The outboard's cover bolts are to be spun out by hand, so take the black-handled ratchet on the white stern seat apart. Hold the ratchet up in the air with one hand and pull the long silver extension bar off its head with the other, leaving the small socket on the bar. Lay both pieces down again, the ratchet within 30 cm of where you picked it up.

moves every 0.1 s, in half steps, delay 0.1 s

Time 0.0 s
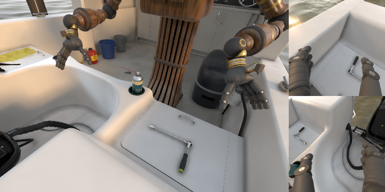C540 R416584408520567428402512484126t500425645i523574647m500574647r477574647e440540528 L597579340506566425400502494126t500576645i523426647m500426647r477426647e664521428

hold
E491496
E467487
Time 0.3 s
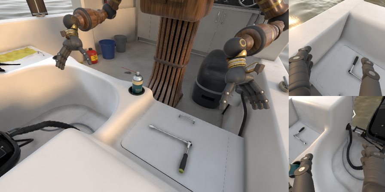C540 R416584408520567428402512484126t500425645i523574647m500574647r477574647e440540528 L597579340506566425400502494126t500576645i523426647m500426647r477426647e664521428

E434473
E401460
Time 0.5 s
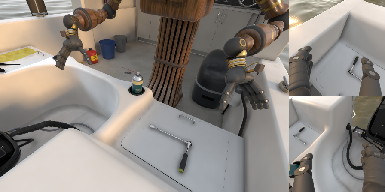C540 R416584408520567428402512484126t500425645i523574647m500574647r477574647e440540528 L597579340506566425400502494126t500576645i523426647m500426647r477426647e664521428

E377451
E367447
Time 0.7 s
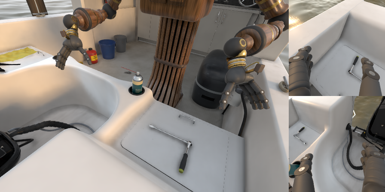C540 R416584408520567428402512484126t500425645i523574647m500574647r477574647e440540528 L597579340506566425400502494126t500576645i523426647m500426647r477426647e664521428

E373450
E394458
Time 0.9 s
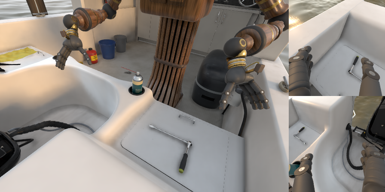C540 R416584408520567428402512484126t500425645i523574647m500574647r477574647e440540528 L597579340506566425400502494126t500576645i523426647m500426647r477426647e664521428

E427471
hold
